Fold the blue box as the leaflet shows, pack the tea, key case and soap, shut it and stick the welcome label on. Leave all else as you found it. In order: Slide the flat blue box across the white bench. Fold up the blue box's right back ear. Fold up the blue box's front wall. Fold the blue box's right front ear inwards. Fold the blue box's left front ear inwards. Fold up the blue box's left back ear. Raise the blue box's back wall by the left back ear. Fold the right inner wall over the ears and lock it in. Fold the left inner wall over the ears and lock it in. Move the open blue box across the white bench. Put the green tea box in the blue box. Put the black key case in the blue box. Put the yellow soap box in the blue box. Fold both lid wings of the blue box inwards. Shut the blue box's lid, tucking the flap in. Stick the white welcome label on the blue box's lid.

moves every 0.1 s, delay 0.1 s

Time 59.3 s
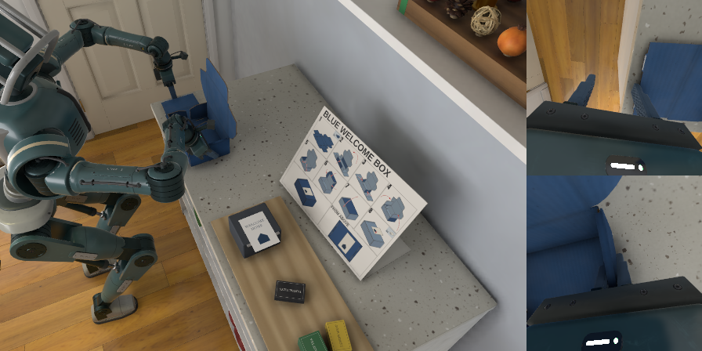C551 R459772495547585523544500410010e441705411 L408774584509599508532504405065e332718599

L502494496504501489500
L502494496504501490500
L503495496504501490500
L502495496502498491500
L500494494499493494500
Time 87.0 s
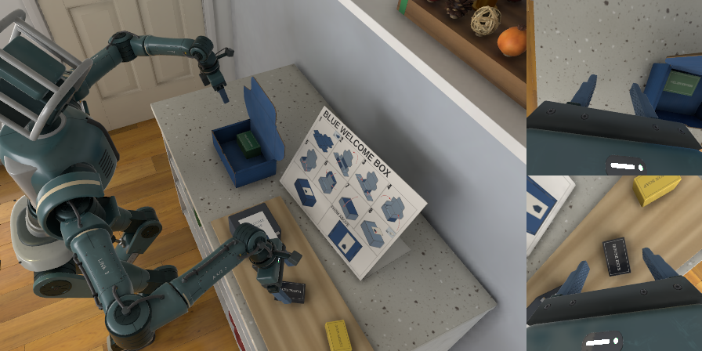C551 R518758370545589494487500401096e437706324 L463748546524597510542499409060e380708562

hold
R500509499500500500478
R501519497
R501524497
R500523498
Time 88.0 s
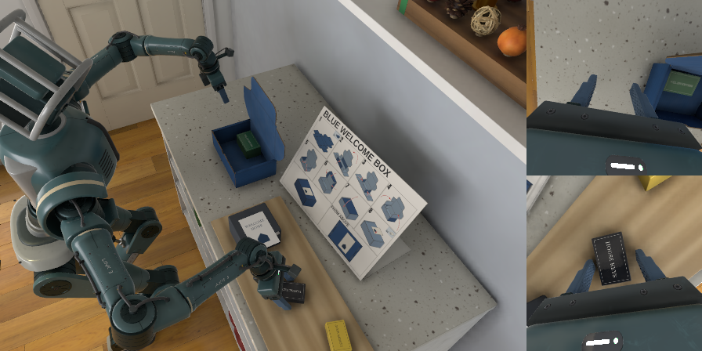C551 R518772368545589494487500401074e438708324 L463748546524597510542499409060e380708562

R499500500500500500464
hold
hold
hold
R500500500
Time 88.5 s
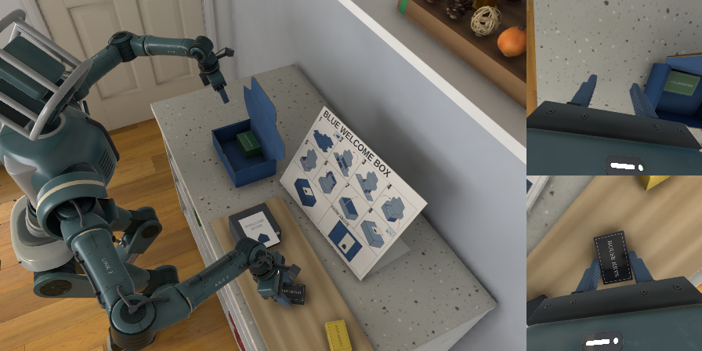C551 R518771368545589494487500401050e438708324 L463748546524597510542499409060e380708562

hold
R500497500
R500483500
R501466501500499500500
R502453505500497500500
R503447513500495500500
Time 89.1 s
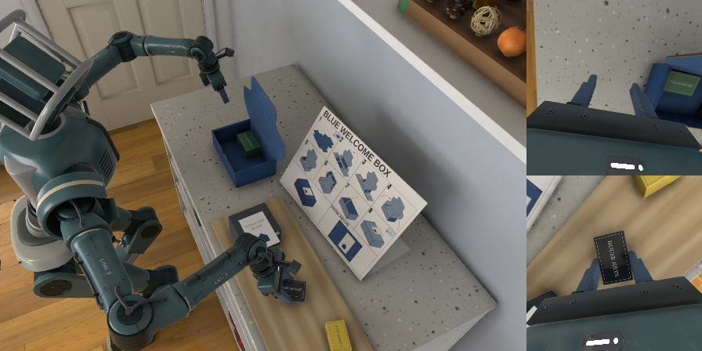C551 R518764368545589494488500401049e437707323 L463748546524597510542499409060e380708562

R504452529500493500500e514488511
R503463544500492500500e523484519
R498478552500493500500
R491489553500493500500
R487496551500493500500
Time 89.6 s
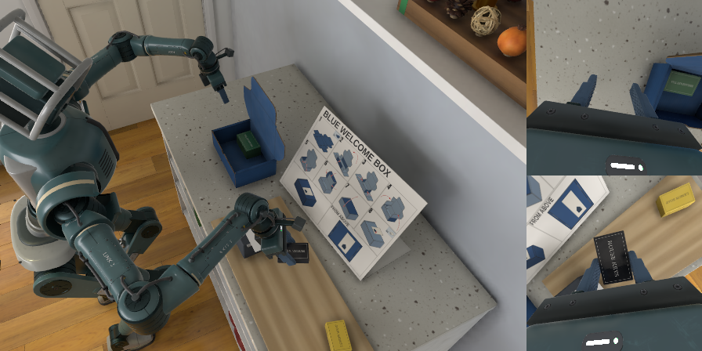C551 R518742389545589500501500400049e447700332 L463748546524597510542499409060e380708562

R486500549500493500500
R485502547501494500500
R485503545501494500500
R484503544500494500500e517493524
R484504544500494500500e517494526
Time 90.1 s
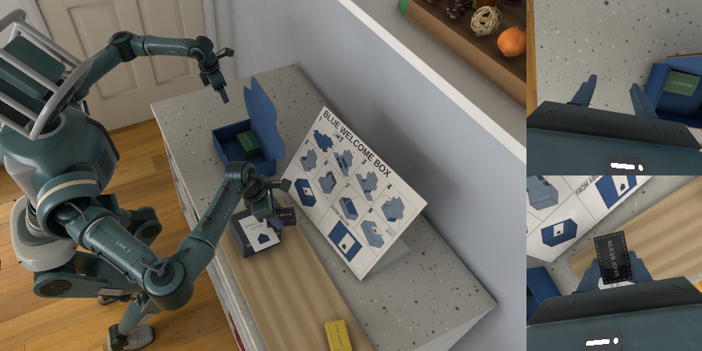C551 R511742412545589505512500401049e455699341 L463748546524597510542499409060e380708562

R484503544501494500500e516495527
R485504544501494500500e516496530
R485504544500494500500e515495531
R484504544500494500500
R484503544500494500500
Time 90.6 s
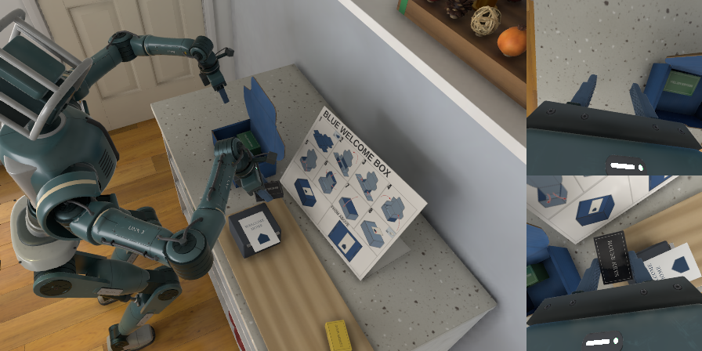C551 R501745438544589510524499403049e465695361 L463748546524597510542499409060e380708562

R484503544501494500500
R484503544501495500500
R484504544500495500500e507497538
R485504544500494500500
R485503543500494500500
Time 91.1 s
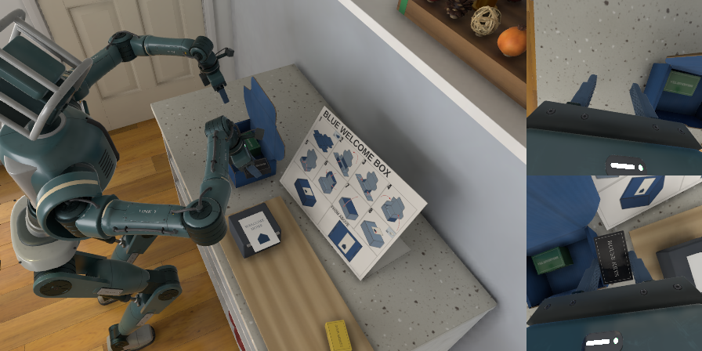C551 R493747462543589515534499406049e470695382 L463748546524597510542500409060e380709562

R484503543501494500500
R485503541501494500500
R490502525
R497500508
hold
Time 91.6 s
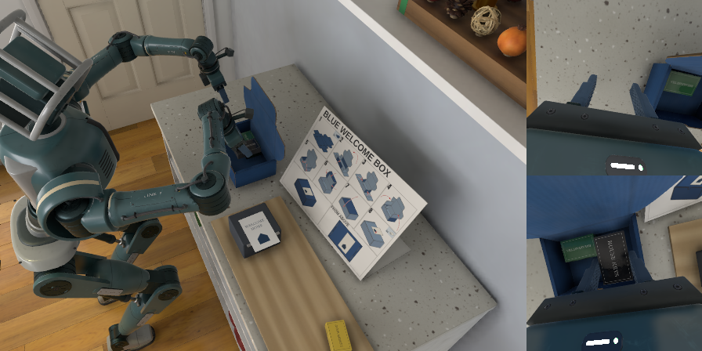C551 R486748481541589519542500409049e470696396 L463748546524597510542499409060e380709562

hold
R500500500
hold
R500507499e500498499
R501519496e501505498
R502528496
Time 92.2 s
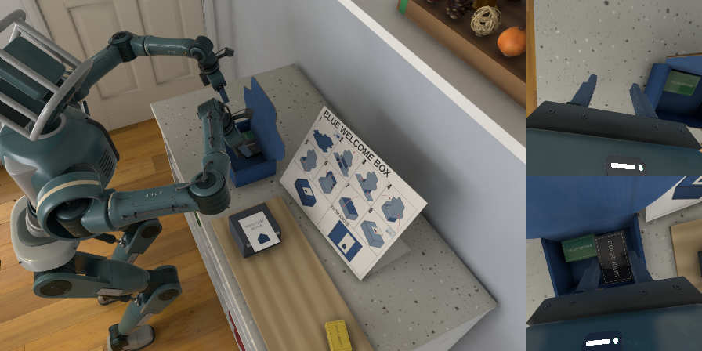C551 R486750480541589519542500409049e470697395 L463748546524597510542499409060e380708562

R501533497
R500533499
R499533500
R499528500
R500519500
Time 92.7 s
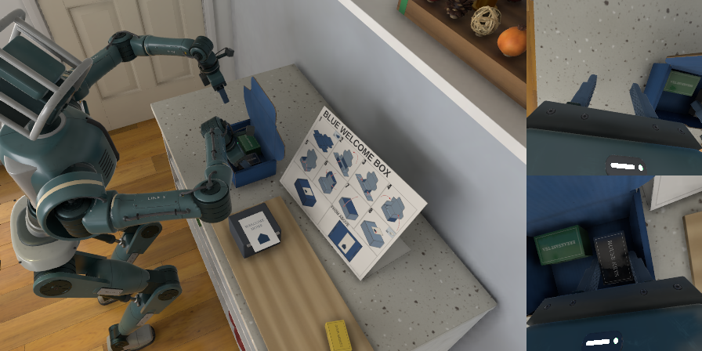C551 R487768479541589519541500409049e471707396 L463748546524597510542499409060e380708562

R500510500e500502501
hold
hold
hold
hold
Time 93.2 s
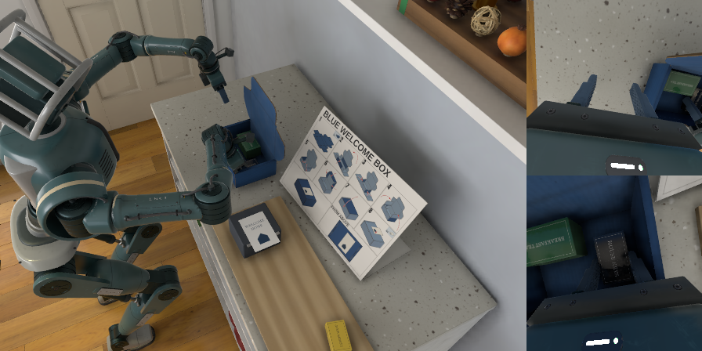C551 R487772479541589519541500409049e471707396 L463748546524597510542499409060e380708562

R500500500500500500510
R500500500500500500507
hold
hold
R500489500
R501470500
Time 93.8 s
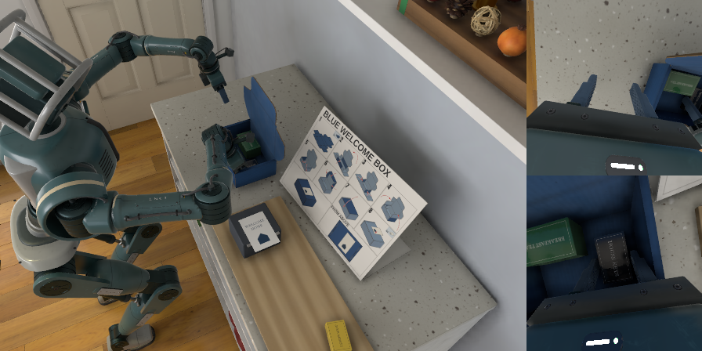C551 R487772479541589519541500409056e471707396 L463748546524597510542499409060e380708562

R501455499
R501451497e499475494
R507459486500501500500e499478484
R515473466500502500500e499486467
R522486450499503500500e498495453
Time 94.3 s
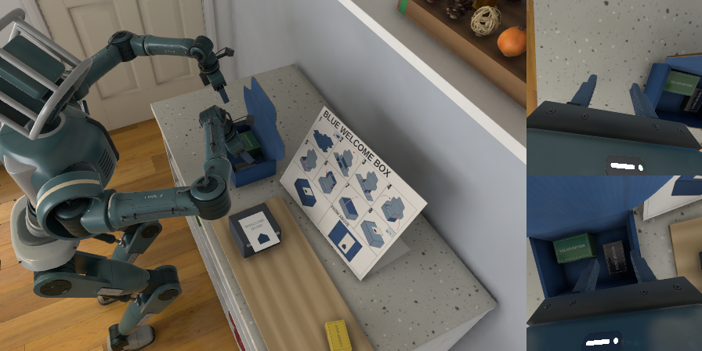C551 R488751477541589519541500409056e470697392 L463748546524597510542499409060e380708562

R524490445500503500500e494497447
R524493444500503500500
R524494443499503500500
R525493443499504500500
R524493443500504500500e482501456
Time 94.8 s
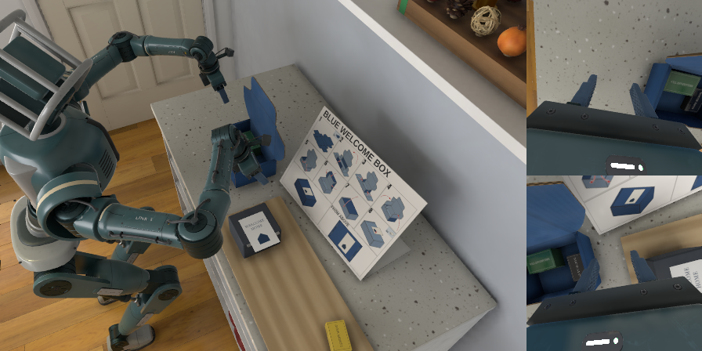C551 R500745448542589517536500407056e467696365 L463748546524597510542499409060e380709562

R524494443500503500500
R524496443499503500500
R525498443499504500500
R525499443500504500500
R524501443500503500500
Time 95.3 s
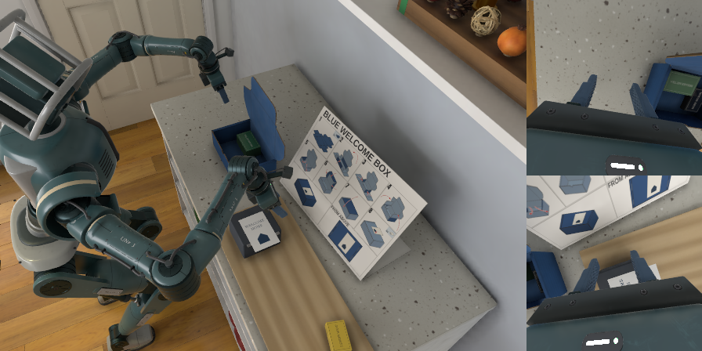C551 R514743417543589514530500405056e456699343 L463748546524597510542499409060e380708562

R524503443499503500500e481505478
R524504443499504499500e483503482
R523506443499504499500e485504485
R523507443500503500500e487504488
R523509443500503500500
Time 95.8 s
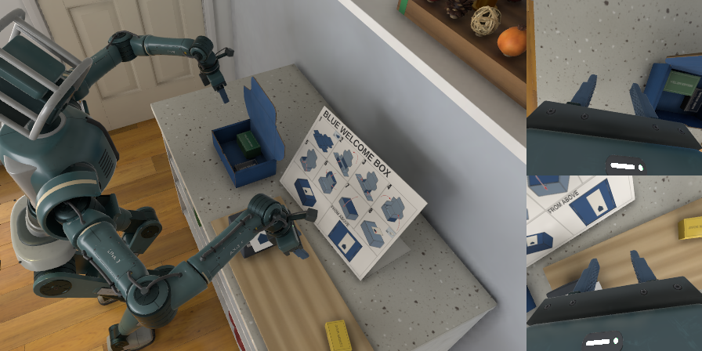C551 R527744386544589511525500403056e446702331 L463748546524597510542499409060e380708562

R524509444499504500500
R524509444499504500500
R523509444500503500500
R523509443500503499500
R520513450499503499500
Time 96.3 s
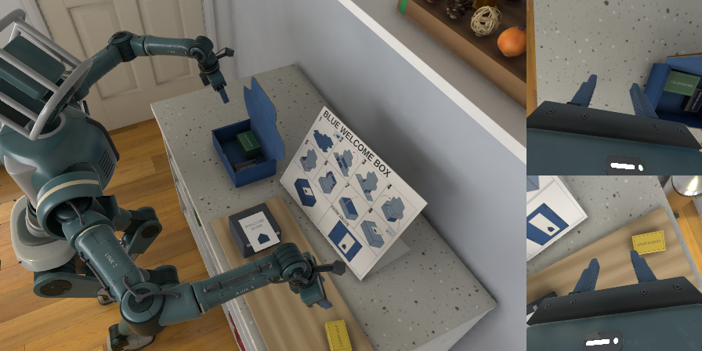C551 R540749355544589509519501402056e444704329 L463748546524597510542499409060e380708562

R516520462499503500500
R510519477
R504510491
R501502498
hold
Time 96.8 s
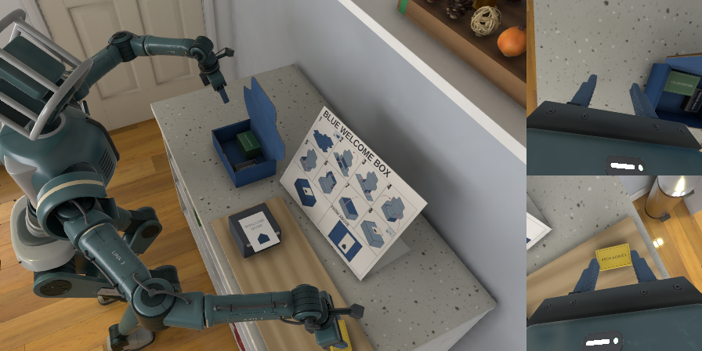C551 R547757338545589507515500401056e448706332 L463748546524597510542499409060e380708562

hold
hold
R500503502500500500540
R500506502500500500540
R501509502500500500538
R501510501
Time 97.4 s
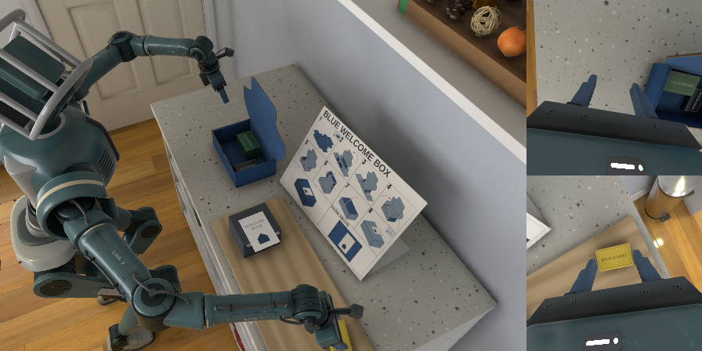C551 R547758338545589507515500401070e448706332 L463748546524597510542499409060e380708562

R500515501e502501501
R500521501e502501501
R500522500
R500518500
R500510500
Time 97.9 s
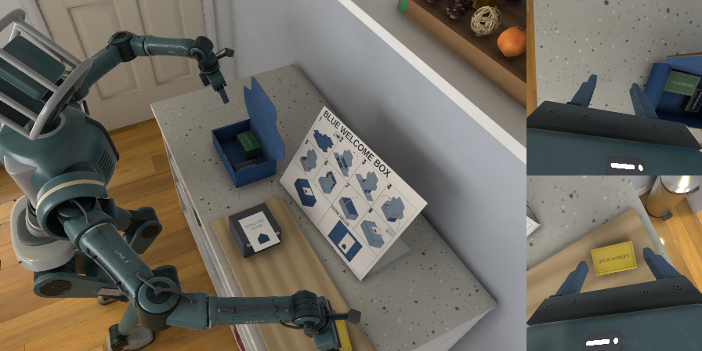C551 R547767339545589507515500401099e449708333 L463748546524597510542499409060e380708562

hold
hold
hold
R500500500500500500464
hold
hold
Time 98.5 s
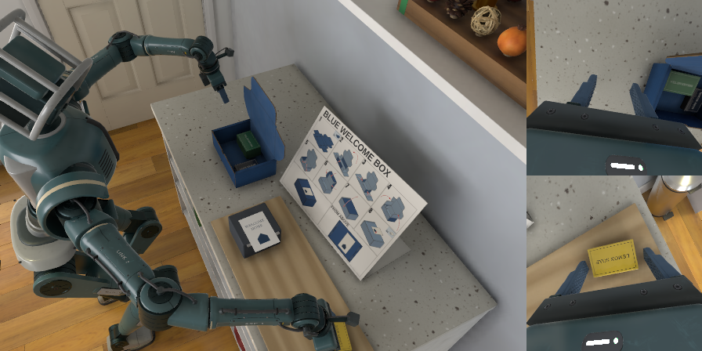C551 R548770339545589507515500401099e449708334 L463748546524597510542499409060e380708562

hold
hold
hold
hold
hold
R500491501
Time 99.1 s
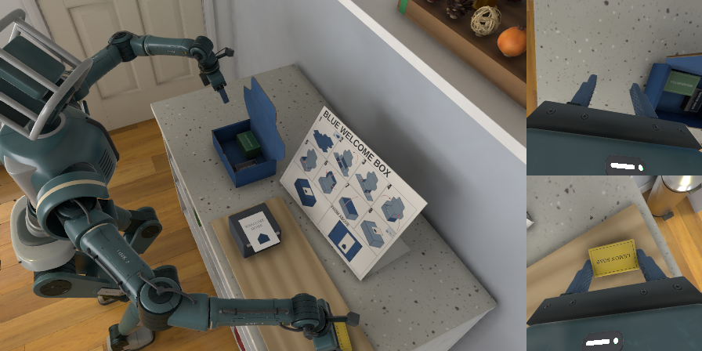C551 R548770339545589507515500401075e449708334 L463748546524597510542499409060e380708562

R500476502
R497469514
R492474535500499500500
R489481551500498500500
R487485558500497500500
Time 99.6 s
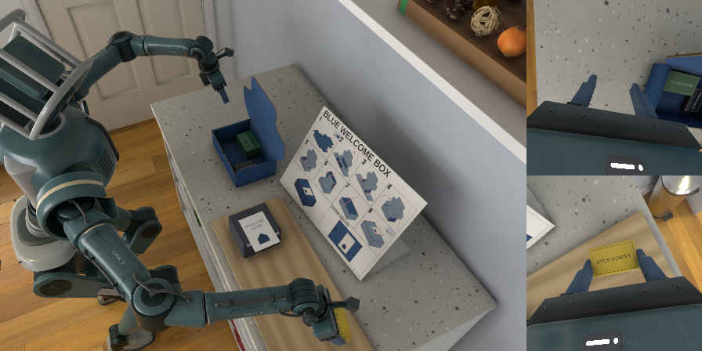C551 R546760346545589507516500401075e447706332 L463748546524597510542499409060e380708562

R486488560501497500500
R486489560501497500500e506493507
R486489560500497500500
R486489561500497500500
R486490561501497500500
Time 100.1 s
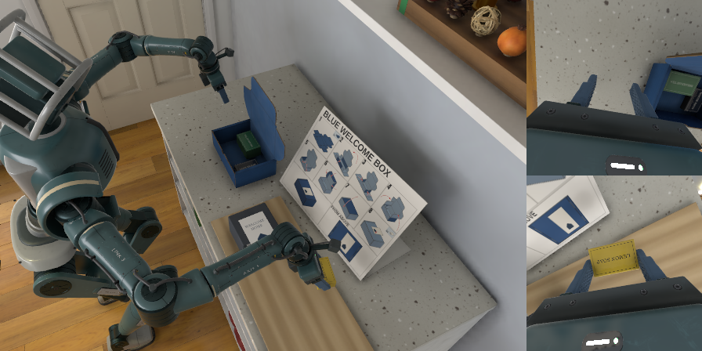C551 R537752381545589509521499402075e451702336 L463748546524597510542499409060e380708562

R486490559501497500500
R485490558500497500500e517490523
R483491557500497500500
R482492554501497500500
R481494551501497501500
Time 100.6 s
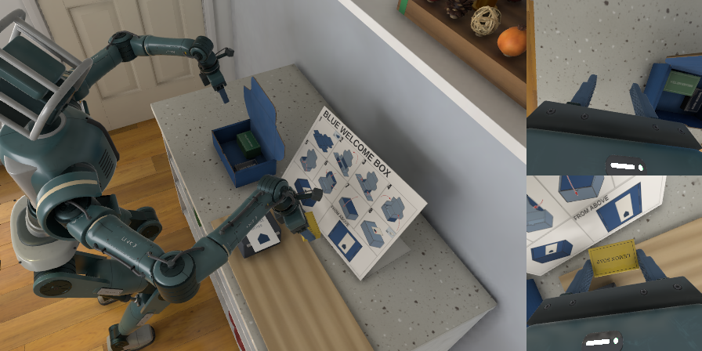C551 R529747413544589511526499403075e460699348 L463748546524597510542499409060e380708562

R479496549500497501500
R478497547500497500500e512493526
R477498545501497500500e510492525
R476498542501497500500
R475500540
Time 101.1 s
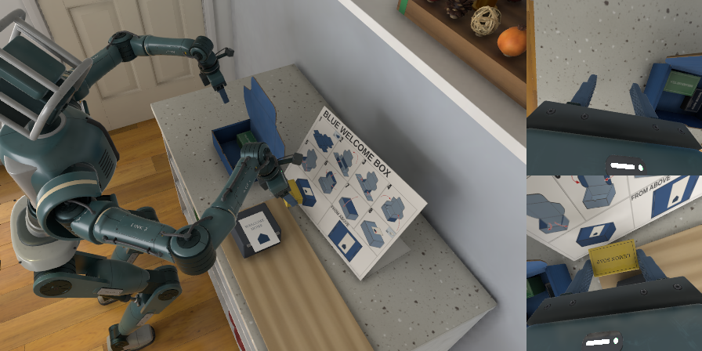C551 R518745436543589514530500405075e465696360 L463748546524597510542499409060e380708562

R475501538500498500500
R475501537500498500500
R474501536500498500500e506496529
R474502537500498500500e505496531
R474502536500497500500e503495530
